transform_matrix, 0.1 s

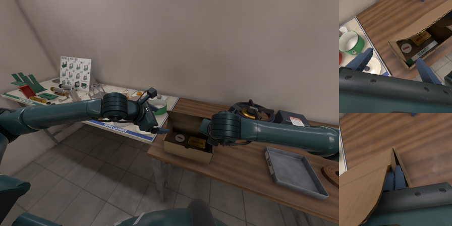R 466 -87 140, 63 -10 -77, -28 -95 -11, 2. L 464 137 182, 63 -39 -67, -73 -59 -34, 104. Base. Head 13 37. Camera 114 19 491, 78 18 -60, 22 -98 0
right matrix: 0.727 -0.284 0.625 0.466 -0.287 -0.953 -0.099 -0.087 0.624 -0.108 -0.774 0.140; gripper: 0.002
left matrix: 0.264 -0.731 0.629 0.464 -0.705 -0.592 -0.391 0.137 0.658 -0.340 -0.672 0.182; gripper: 0.104
base: 0.000 0.000 0.000
head: 0.220 0.640

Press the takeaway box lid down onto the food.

right matrix: 0.734 -0.286 0.616 0.467 -0.284 -0.953 -0.105 -0.088 0.617 -0.098 -0.781 0.138; gripper: 0.005
left matrix: 0.114 -0.794 0.597 0.465 -0.766 -0.453 -0.457 0.136 0.633 -0.405 -0.660 0.177
